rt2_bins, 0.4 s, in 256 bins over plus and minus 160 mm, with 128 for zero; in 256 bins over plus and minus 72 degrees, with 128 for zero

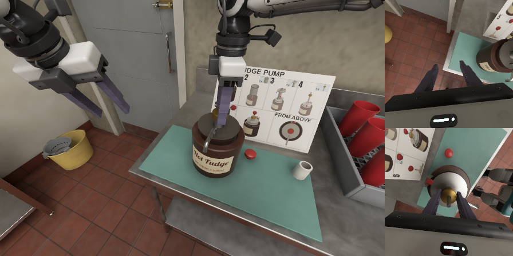R 512 -40 226, 0 0 -100, -100 -3 0, 46. L 458 251 260, 38 -8 -92, 14 -98 14, 66. Base. Camera 153 8 488, 74 7 -67, 9 -100 0

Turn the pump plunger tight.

0 128 128 128 128 128 128 143 128 128 128 128 128 128 123 128 128 128
